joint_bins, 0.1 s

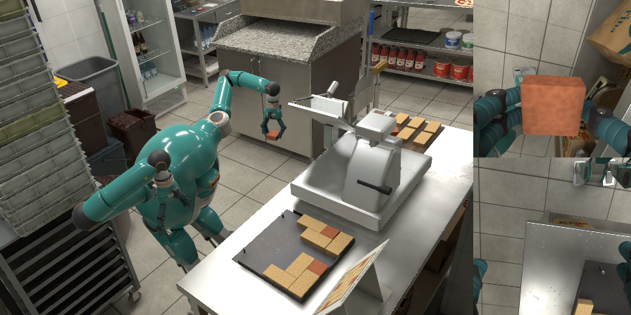R joints 134 118 -66 128 131 -114 -40, 271 -359 262, 0 0 -100, 0 100 0, 126, tips 0 -75 146, 12 74 147, -12 74 147. L joints 111 141 -80 134 -63 88 17, 253 431 131, 0 -10 -99, 100 -2 0, 49, tips 0 33 145, 12 -33 147, -12 -33 146. Torso joints 405. Base. Camera 1079 -1107 1190, -47 68 -56, 86 50 -12

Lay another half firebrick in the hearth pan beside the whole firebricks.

128 128 128 128 128 128 129 255 128 128 128 128 128 128 128 128 128 128 128 128 128 128 128 127 69 128 128 128 128 128 128 128 128 128 128 126 118 129
